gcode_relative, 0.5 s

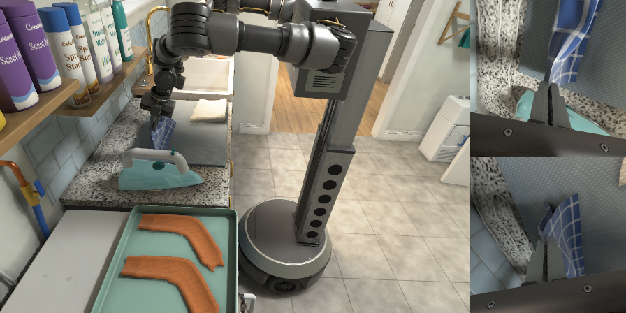R 640 -35 141, 30 19 -93, -95 -2 -31, 2. L 628 189 141, 31 2 -95, -95 -5 -31, 2. Base. Camera 300 1041 681, 2 -80 -61, -100 -6 5

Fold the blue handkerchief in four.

T1 G91 G1 X10.9 Y1.2 Z-6.8 A0.5 B-3.3 C-0.5 S0.7
T2 G91 G1 X12.4 Y-0.2 Z-6.9 A0.6 B-3.1 C0.1 S0.0
